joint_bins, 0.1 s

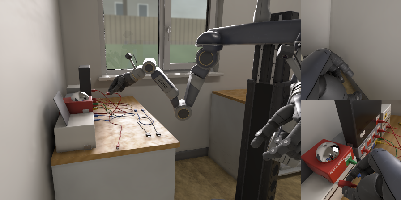R joints 61 27 -26 116 -4 -86 77, 452 -511 973, 72 -6 -69, -7 -100 0, 2, tips 15 34 124, 16 57 125, 7 45 62, -10 43 56, -22 42 51. L joints -1 27 20 121 4 -91 47, 526 265 995, 56 -47 -68, -65 -76 -1, 18, tips 15 -24 124, 15 -71 125, 6 -43 74, -10 -40 66, -21 -39 60. Torso joints 522. Base. Camera 915 418 1175, -59 -77 -23, -79 61 0

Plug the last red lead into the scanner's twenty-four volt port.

124 121 128 116 111 138 144 0 128 127 129 128 129 129 128 128 128 128 128 128 128 128 128 128 128 128 128 128 128 128 49 128 128 128 128 128 128 128 128 128 128 128 128 128 128 128 128 128 128 128
